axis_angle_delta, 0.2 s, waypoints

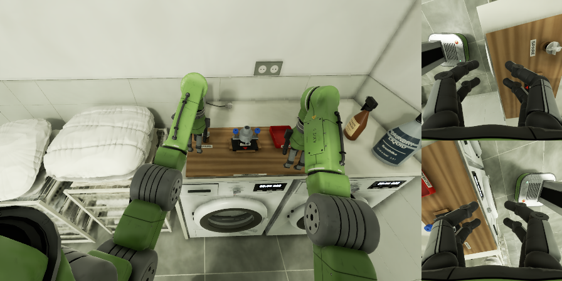R 599 -176 221, 0 1 -100, -100 0 0, 45, tips 18 -31 147, 18 30 147, -18 30 147, -18 -30 147. L 598 179 220, 0 0 -100, 100 0 0, 45, tips 18 31 147, 18 -30 146, -18 -30 146, -18 31 147. Base. Head 13 45. Camera 115 18 753, 69 16 -71, 22 -98 0

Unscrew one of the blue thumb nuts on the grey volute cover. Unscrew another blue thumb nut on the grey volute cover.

right position: -0.1 0.1 0.1; gripper: 4.6; thumb: 0.0 0.0 0.0; index: 0.0 0.1 0.0; middle: 0.0 0.1 0.0; ring: 0.0 -0.1 0.0
left position: -0.1 0.1 0.0; gripper: 4.6; thumb: 0.0 0.0 0.0; index: 0.0 0.0 0.0; middle: 0.0 0.0 0.0; ring: 0.0 0.0 0.0
base: 0.5 -0.4 0.3
